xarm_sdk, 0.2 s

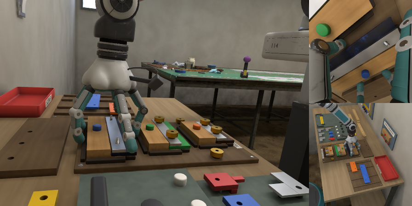R 652 81 21, 5 0 -100, 100 3 5, 106, tips 0 -61 147, 112 -36 130, 36 49 147, -36 49 147, -113 -36 129. Base. Camera 672 543 195, -24 -94 -23, -97 23 8
arm.set_servo_cartesian([652.1, 80.5, 21.5, 177.4, 0.2, 91.5])
arm.set_gripper_position(568)
arm.move_thumb(0.0, -61.0, 146.9)
arm.move_index(111.7, -36.2, 130.3)
arm.move_middle(35.7, 49.2, 146.7)
arm.move_ring(-36.0, 48.9, 146.7)
arm.move_little(-113.2, -36.4, 128.9)
base.move(0.0, 0.0, 0.0)

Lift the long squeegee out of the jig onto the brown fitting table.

arm.set_servo_cartesian([651.9, 81.0, 21.3, 177.4, 0.2, 91.5])
arm.set_gripper_position(511)
arm.move_thumb(0.0, -54.5, 146.9)
arm.move_index(112.7, -36.2, 129.3)
arm.move_middle(31.6, 43.7, 146.7)
arm.move_ring(-31.9, 43.4, 146.7)
arm.move_little(-113.2, -36.3, 129.1)
base.move(0.0, -0.2, 0.0)
